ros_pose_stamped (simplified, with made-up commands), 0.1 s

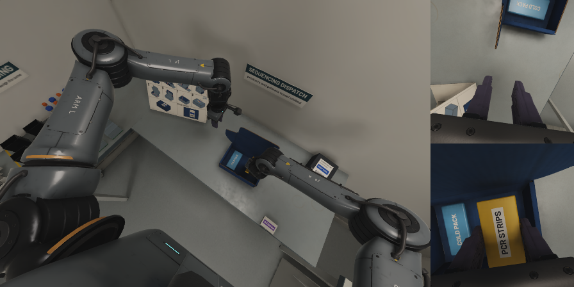R 475 -51 905, 31 0 -95, 0 -100 1, 55. L 528 216 1052, 0 0 -100, -100 -1 0, 32. Base. Camera 209 30 1664, 33 20 -92, 53 -85 0
right_pose: {position: {x: 0.4746, y: -0.0506, z: 0.9048}, orientation: {x: 0.987, y: 0.001, z: 0.158, w: 0.002}}
right_gripper: {position: 0.0550}
left_pose: {position: {x: 0.5285, y: 0.2163, z: 1.0524}, orientation: {x: 0.712, y: -0.702, z: -0.001, w: 0.001}}
left_gripper: {position: 0.0324}
base: {forward: 0.0000, left: 0.0000, turn_left: 0.000}

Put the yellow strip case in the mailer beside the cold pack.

right_pose: {position: {x: 0.4746, y: -0.0508, z: 0.8989}, orientation: {x: 0.987, y: -0.001, z: 0.158, w: 0.003}}
right_gripper: {position: 0.0523}
left_pose: {position: {x: 0.5286, y: 0.2162, z: 1.0524}, orientation: {x: 0.713, y: -0.701, z: -0.001, w: 0.001}}
base: {forward: 0.0001, left: 0.0000, turn_left: 0.000}
